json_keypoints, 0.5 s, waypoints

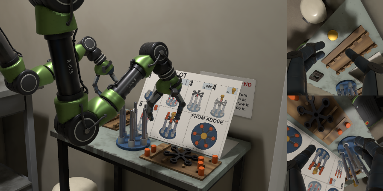R 465 -311 994, -2 11 -99, -79 61 8, 84, tips 0 -52 146, 12 50 147, -12 50 147. L 638 135 962, 7 -5 -100, 67 -74 8, 43, tips 0 31 146, 12 -30 147, -12 -30 147. Camera -467 -916 1389, 77 58 -28, 61 -80 3
{"right": {"points": [467.0, -324.3, 1112.9, 506.3, -342.5, 989.5, 424.1, -279.3, 997.8], "thumb": [0.0, -51.6, 145.8], "index": [11.5, 49.6, 146.7], "middle": [-11.5, 49.6, 146.9]}, "left": {"points": [628.8, 140.1, 1081.2, 658.9, 111.2, 964.3, 616.4, 158.1, 959.0], "thumb": [0.0, 30.7, 145.6], "index": [11.5, -29.8, 147.0], "middle": [-11.5, -29.9, 146.8]}}

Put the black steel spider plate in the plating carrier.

{"right": {"points": [463.7, -383.2, 1023.6, 497.8, -407.4, 899.6, 427.7, -330.9, 909.2], "thumb": [0.0, -51.8, 145.8], "index": [11.5, 49.5, 146.7], "middle": [-11.5, 49.5, 146.9]}, "left": {"points": [628.8, 140.1, 1081.2, 659.0, 110.9, 964.3, 616.3, 158.2, 959.0], "thumb": [0.0, 31.1, 145.6], "index": [11.5, -29.6, 146.9], "middle": [-11.5, -29.2, 146.8]}}
